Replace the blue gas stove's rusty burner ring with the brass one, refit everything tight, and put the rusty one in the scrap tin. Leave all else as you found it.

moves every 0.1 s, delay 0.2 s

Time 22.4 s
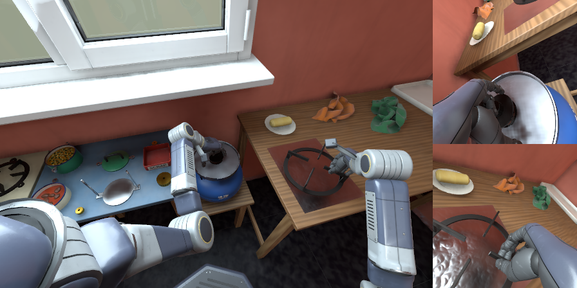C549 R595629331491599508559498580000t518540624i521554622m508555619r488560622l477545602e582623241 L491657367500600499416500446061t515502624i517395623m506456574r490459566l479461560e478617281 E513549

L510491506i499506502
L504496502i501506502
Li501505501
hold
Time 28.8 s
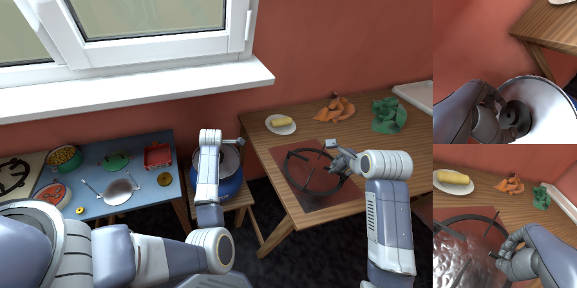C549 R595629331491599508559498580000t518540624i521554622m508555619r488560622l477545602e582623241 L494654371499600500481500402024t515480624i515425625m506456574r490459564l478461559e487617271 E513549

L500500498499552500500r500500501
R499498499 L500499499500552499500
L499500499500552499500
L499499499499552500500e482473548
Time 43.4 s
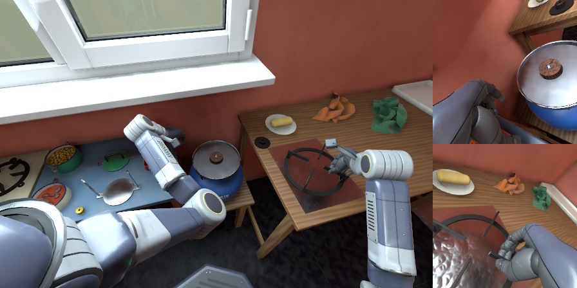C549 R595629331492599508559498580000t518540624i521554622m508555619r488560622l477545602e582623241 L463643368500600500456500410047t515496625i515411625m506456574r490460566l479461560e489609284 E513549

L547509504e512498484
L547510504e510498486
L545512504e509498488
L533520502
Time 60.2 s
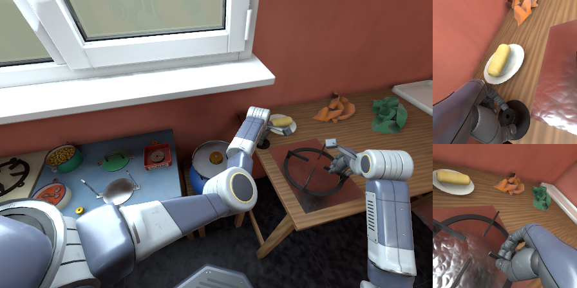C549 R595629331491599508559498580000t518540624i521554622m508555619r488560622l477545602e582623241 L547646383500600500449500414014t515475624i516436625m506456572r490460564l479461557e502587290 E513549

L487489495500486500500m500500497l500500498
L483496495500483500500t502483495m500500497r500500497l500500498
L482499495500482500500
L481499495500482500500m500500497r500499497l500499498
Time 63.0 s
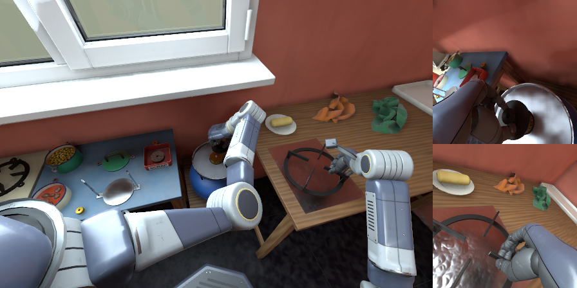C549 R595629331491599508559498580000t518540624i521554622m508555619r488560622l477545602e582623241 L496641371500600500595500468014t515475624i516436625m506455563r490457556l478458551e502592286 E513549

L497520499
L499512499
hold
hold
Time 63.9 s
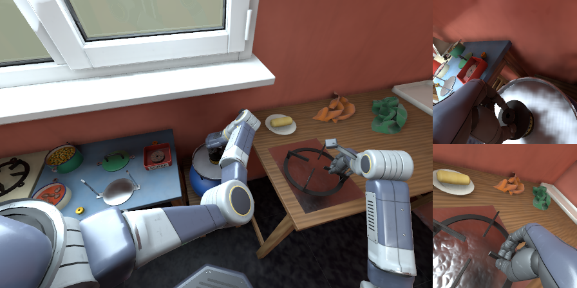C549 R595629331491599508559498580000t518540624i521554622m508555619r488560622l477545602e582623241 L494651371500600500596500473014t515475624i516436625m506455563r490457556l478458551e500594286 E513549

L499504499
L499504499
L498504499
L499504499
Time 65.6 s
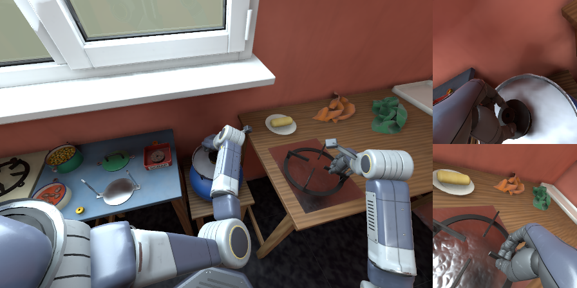C549 R595629331491599508559498580000t518540624i521554622m508555619r488560622l477545602e582623241 L494655371500600499540499408013t516474624i515435625m506455563r490457556l478458551e496611268 E513549

L499500498500548499500
L499500498500549499500
L499500497500550500500
L499500497500552500500
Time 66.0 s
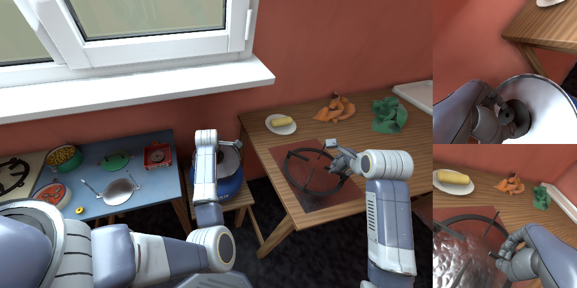C549 R595629331491599508559498580000t518540624i521554622m508555619r488560622l477545602e582623241 L494655371499600500470500404013t516473624i515435625m506455563r490457556l478458551e487616272 E513549

L499500497499552499500e484487543
L499499497499552499500
L498499497499553499500
L498499498499553500500
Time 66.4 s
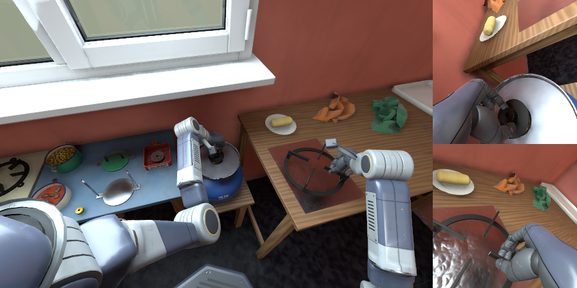C549 R595629331491599508559498580000t518540624i521554622m508555619r488560622l477545602e582623241 L495655371499600500412500452013t515473624i515435625m506455563r490457556l478458551e480612289 E513549

L498499498500548500500
L497499498500542500500
L496499497499530500500
L496499497499514500500
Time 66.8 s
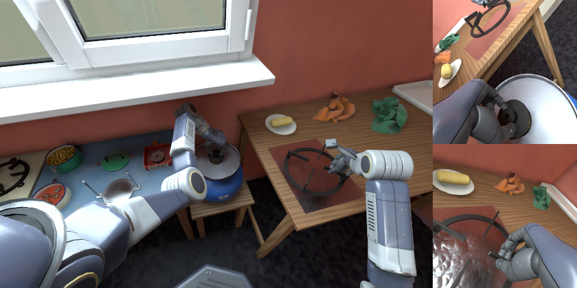C549 R595629331491599508559498580000t518540624i521554622m508555619r488560622l477545602e582623241 L495655371500600501403500525014t515474624i515435625m506455563r490457556l478458551e470599307 E513549

hold
hold
Lt502490498i502513496
L497498498t501497499i501505499
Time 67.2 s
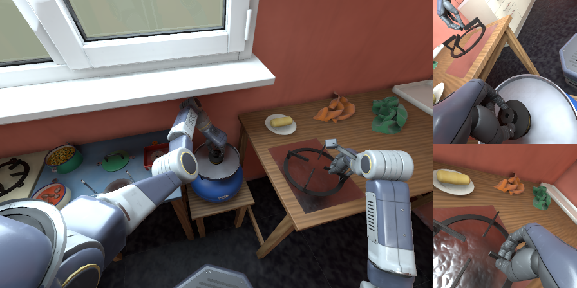C549 R595629331491599508559498580000t518540624i521554622m508555619r488560622l477545602e582623241 L495655371500600500410500543013t514474624i515435625m506455563r490457556l478458551e468596311 E513549

L497497498t500501500i500499500
L497497498500498500500t500502500i500498500
L497497499500486500500t500503500i500497500e510511489
L498498499500473500500t500505500i500497500
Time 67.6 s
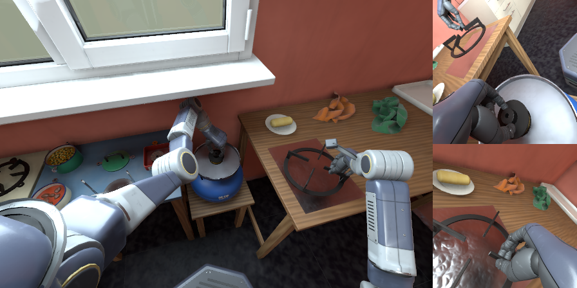C549 R595629331491599508559498580000t518540624i521554622m508555619r488560622l477545602e582623241 L495655371500600500409500542016t514475624i515432626m506455563r490457556l478458551e468596310 E513549

L499499498500464501500t501512500i501487499m500501505r500500503l501502504
L499499499500459501500t501519501i501477499m500501506r500501504l500501503
L499500499500457500500t501524501i500475499m500500506r500502507l501502506
L499500499500456500500t501516500i500485500m500500506r500501504e517519462
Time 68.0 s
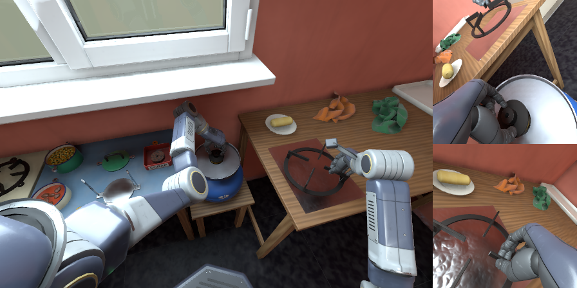C549 R595629331491599508559498580000t518540624i521554622m508555619r488560622l477545602e582623241 L494654371499600500400499492033t514486624i515419625m506456567r490458558l478460553e476607297 E513549

L499499499500456500500m500501505r500499504l500501502
L499499499501458500500m500501504r500500502l500500502
L499499499501462500500r500500502
L498500498500469500500e510505477
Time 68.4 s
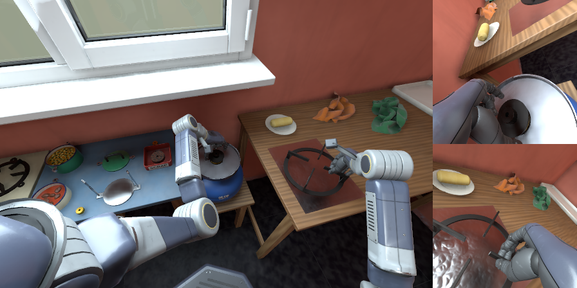C549 R595629331491599508559498580000t518540624i521554622m508555619r488560622l477545602e582623241 L494654371500600500426500432056t515502624i515404625m506457573r490458564l478461557e483615281 E513549

L494503491500482500500r500501501l500500502
L492507484r500501501
L499507480
L508505479r500500501l501500500
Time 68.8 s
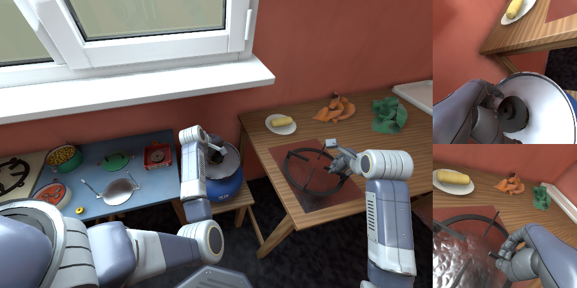C549 R595629331491599508559498580000t518540624i521554622m508555619r488560622l477545602e582623241 L492656367500600500450500414056t515502624i515404625m506457574r490459565l478461559e483619271 E513549

L506504476i500504501
L498504474i501506501
L488503477i500508501
L480503483i500509502e490506489
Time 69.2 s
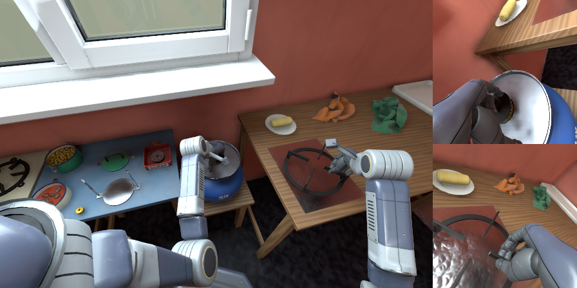C549 R595629331491599508559498580000t518540624i521554622m508555619r488560622l477545602e582623242 L494657357500600502449502414059t515502624i516399624m506457574r490459566l479461559e479624261 E513549

L475504492i499509501
L474504500i499508501
L475505509i498506501
L481505516
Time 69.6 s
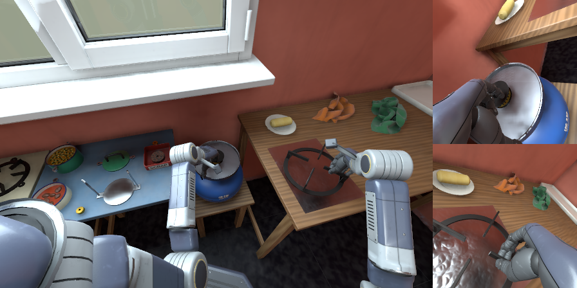C549 R595629332491599509559498580000t518540624i521554622m508555619r488560622l477545602e582623242 L486656355501600502449502414055t515502624i516406625m506457574r490459566l479461559e475626259 E513549

L491505521i499502501
L499506523
L508505520i500501500
L515505515
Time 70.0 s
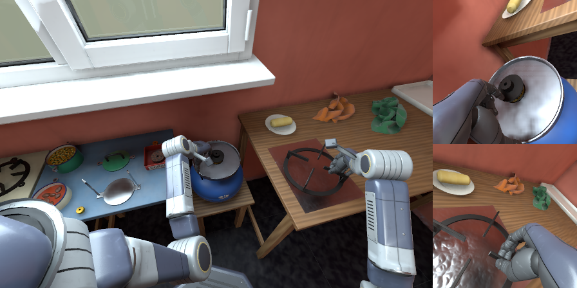C549 R595629332491599508559498580000t518540624i521554622m508555619r488560622l477545602e582623242 L483656365501600502449502414055t515502624i515406626m506457574r490459566l479461559e479623268 E513549

L520506507i500501500
L522506498i500499500e509496498
L520506488i500497500
L515506481i501497500
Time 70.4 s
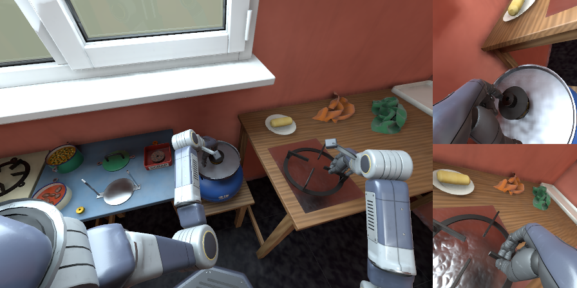C549 R596629332492599508559498580000t518540624i521554622m508555619r488560622l477545602e582623242 L492656367501600502450502414055t515502624i514408626m506457574r490459566l479461559e482620270 E513549

L507506477i502497500
L499505475
L490504477
L482503482i502504501
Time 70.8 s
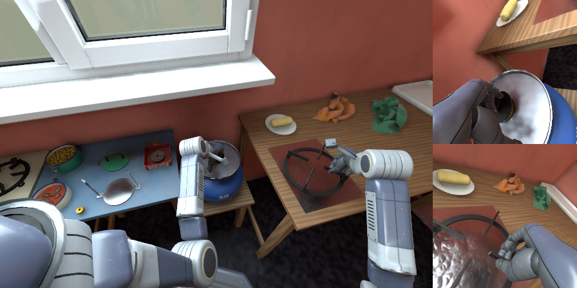C549 R595629331491599508559498580000t518540624i521554622m508555619r488560622l477545602e582623242 L494657357500600502450502414059t515502624i515400625m506457574r490459566l479461559e479624261 E513549

L476503490i501506501
L474504499i500507501e499499506
L476504509i499507501
L482505517
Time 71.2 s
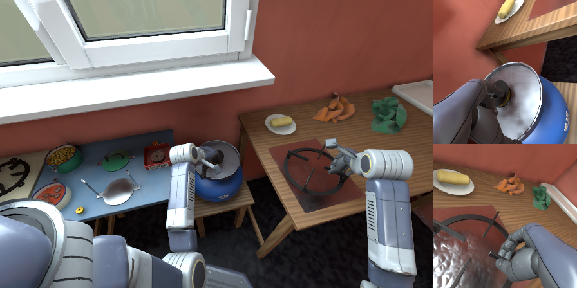C549 R595629332491599509559498580000t518540624i521554622m508555619r488560622l477545602e582623242 L485657355501600502449502414057t515502624i517403625m506457574r490459566l479461559e475626259 E513549

L490505522i498504500
L499505523
L508505520
L514505515i498502501
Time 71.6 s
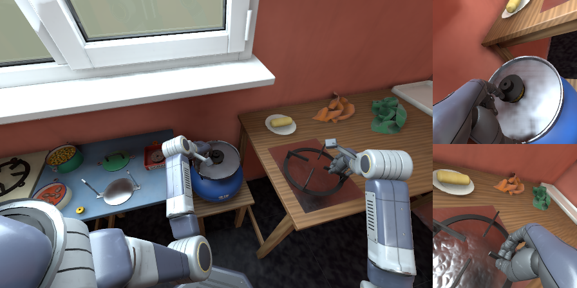C549 R595629332491599508559498580000t518540624i521554622m508555619r488560622l477545602e582623242 L483657365501600502449502414055t515502624i516406625m506457574r490459566l479461559e479623268 E513549

L519505507i498500501
L521506498
L520506489i499496499
L516506482i500495499e502503484
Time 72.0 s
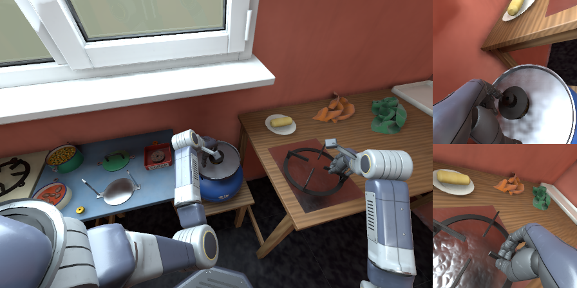C549 R595629332491599509559498580000t518540624i521554622m508555619r488560622l477545602e582623242 L490657367501600502449502414054t515502624i514410626m506457574r490459566l479461559e482620270 E513549

L508506477i501496499e498506481
L500505474i502497500
L490504477i503500501
L482503482
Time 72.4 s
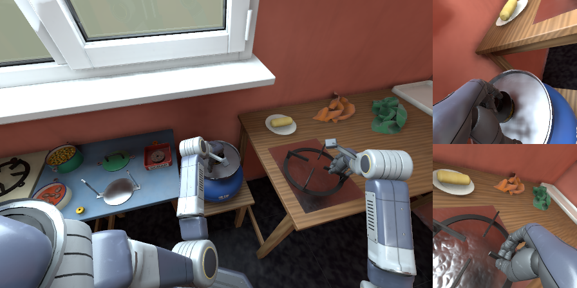C549 R595629331491599508559498580000t518540624i521554622m508555619r488560622l477545602e582623241 L494657358500600502450502414058t515502624i512400624m506457574r490459566l479461559e480624261 E513549

L476503491i502506502
L474503499i501508502
L476503509i500508501
L481504517i499508501
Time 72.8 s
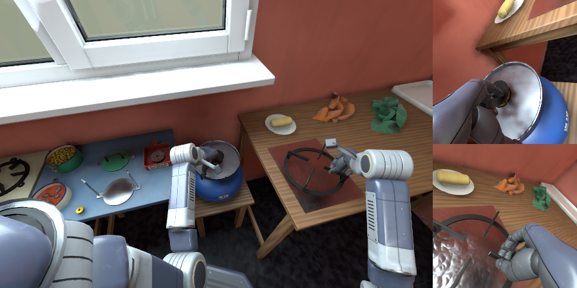C549 R595629332491599509559498580000t518540624i521554622m508555619r488560622l477545602e582623242 L486657354500600502449502414059t515502624i517400625m506457574r490459566l479461559e474626259 E513549

L490505521i499507501
L498505522
L506505520i498503500e514487521
L513506517i497497499
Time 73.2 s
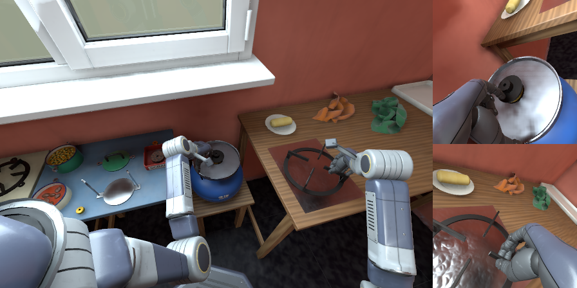C549 R595629332491599509559498580000t518540624i521554622m508555619r488560622l477545602e582623242 L483657364501600502449502414052t515502624i518413627m506457574r490459566l479461559e478623268 E513549

L520505509i497491499
L524503502i498482499
L525500506i499475498
L521500512i501476497
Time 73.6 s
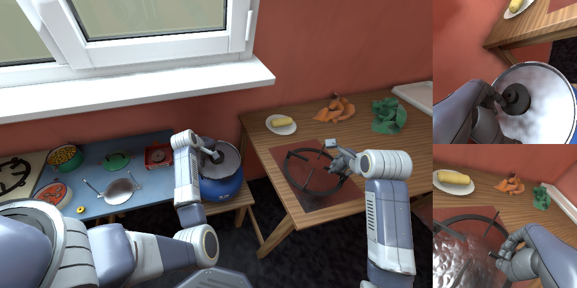C549 R596629332492599508559498580000t518540624i521554622m508555619r488560622l477545602e583623242 L491657368500600501450501413052t515502624i513413626m506457574r490459566l479461559e483620271 E513549

L509502510i502490498
L502505504i502501501
L499506501i501506502
L499505500
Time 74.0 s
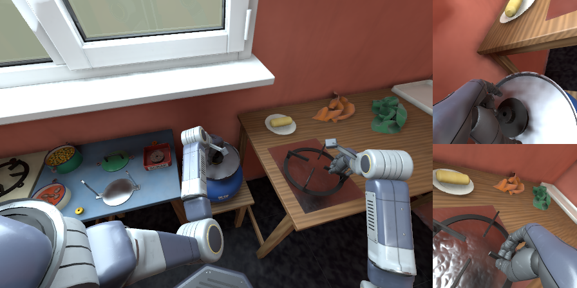C549 R595629331491599508559498580000t518540624i521554622m508555619r488560622l477545602e582623241 L494658371499600500449500414059t515502624i515400624m506457574r490459566l479461559e484618274 E513549

hold
Li500501500
L499500499i500501500
hold
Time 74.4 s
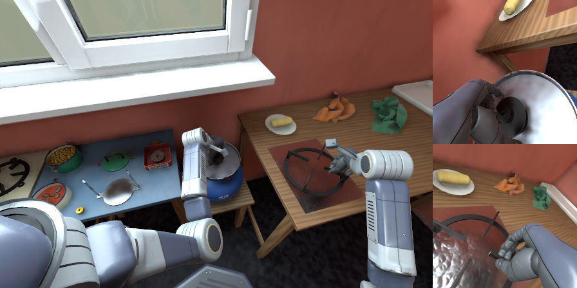C549 R595629331491599508559498580000t518540624i521554622m508555619r488560622l477545602e582623241 L494660371500600500449500414056t515502624i515404626m506457574r490459566l479461559e484618274 E513549

Lt500494500i500503500
Li500504500
Lt500494500i500504500
Lt500494500i500504500
Lt500494500i500504500
Lt500494500i500504500
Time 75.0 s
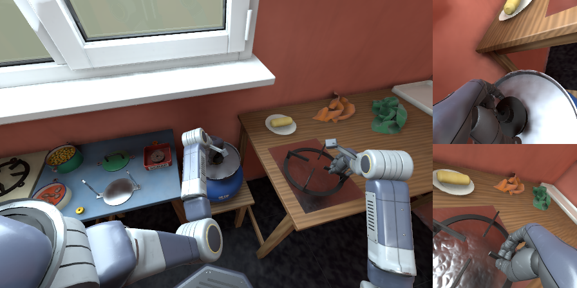C549 R595629331491599508559498580000t518540624i521554622m508555619r488560622l477545602e582623241 L494660371500600500449500414046t515494624i515410626m506457574r490459566l479461559e484618274 E513549

Lt500499500i500499500
Lt500487500i500511500m500500499r500500499l500500499
Lt501475498i501524499m500500497r500500497l500500497
Lt502466495i502533496
L499499499500501500500i503532496m500500497r500500497
L499498499500507499500t503466494i503532495m500500497r500500497l501499498
L499498500500514499500m500500497l501499498
L500498500501517500500m500500497r500500497l500499498
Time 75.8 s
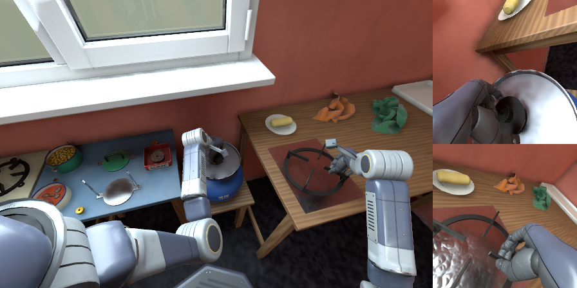C549 R595629331491599508559498580000t518540624i521554622m508555619r488560622l477545602e582623241 L494660371500600500447499415041t515491624i515413626m506457570r490460563l479460557e483618275 E513549

L500498499501517500500
L500498499500517500500m500500497r499500497l500500498e498494515
L500498499500516499500
L499498499500512499500m500500497r500499498l500499498
